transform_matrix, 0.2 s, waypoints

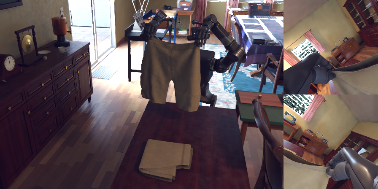R 573 -167 572, 50 0 -87, 87 -1 50, 0, tips 15 37 125, 21 50 126, 3 48 126, -13 47 122, -28 49 109. L 574 163 572, 50 0 -87, -87 0 -50, 0, tips 16 -40 125, 22 -53 126, 6 -50 127, -12 -47 122, -28 -49 110. Base. Camera 2190 648 1026, -79 -43 -44, -48 88 0
right matrix: 0.006 0.868 0.497 0.573 1.000 -0.006 0.000 -0.167 0.003 0.497 -0.868 0.572; gripper: 0.000; thumb: 0.015 0.037 0.125; index: 0.021 0.050 0.126; middle: 0.003 0.048 0.126; ring: -0.013 0.047 0.122; little: -0.028 0.049 0.109
left matrix: 0.001 -0.868 0.496 0.574 -1.000 0.000 0.000 0.163 0.000 -0.496 -0.868 0.572; gripper: 0.000; thumb: 0.016 -0.040 0.125; index: 0.022 -0.053 0.126; middle: 0.006 -0.050 0.127; ring: -0.012 -0.047 0.122; little: -0.028 -0.049 0.110
base: 0.000 0.000 0.000

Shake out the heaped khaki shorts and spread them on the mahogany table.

right matrix: 0.005 0.867 0.499 0.587 1.000 -0.006 0.000 -0.169 0.003 0.499 -0.867 0.620; thumb: 0.020 0.073 0.107; index: 0.019 0.029 0.115; middle: 0.005 0.038 0.119
left matrix: 0.000 -0.867 0.499 0.589 -1.000 0.000 0.000 0.165 0.000 -0.499 -0.867 0.620; thumb: 0.020 -0.077 0.107; index: 0.019 -0.032 0.117; middle: 0.005 -0.037 0.120
